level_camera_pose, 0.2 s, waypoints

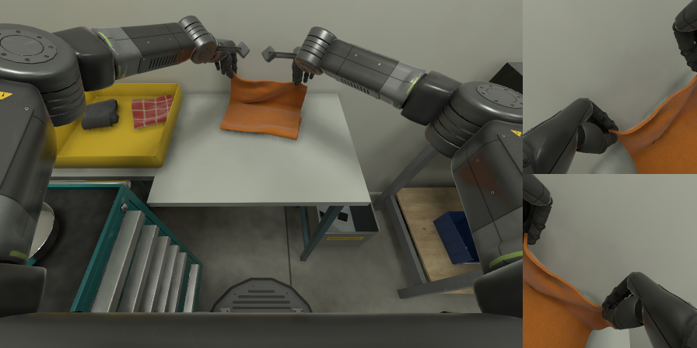R 109 407 626, 1 97 25, 5 -25 97, 0, tips 14 38 125, 20 50 125, 5 49 125, -12 47 122, -28 49 110. L -95 406 660, 6 97 24, -23 25 -94, 0, tips 14 -41 125, 22 -53 127, 4 -45 124, -13 -47 122, -28 -49 109. Base. Head 0 55. Camera 533, 0 83 56, 100 0 0
R527602406501597525505475597000t500500500i500500500m500500500r500500500l500500500 L476602415506597524477525406000t500500500i500500500m500500500r500500500l500500500 B500500500 E500500

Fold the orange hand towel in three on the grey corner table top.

R528605408501596528505472596000t503525490i499486494m500494497 L477605417507596527477528407000t503481492i498513495m501501499r500499500l501499500
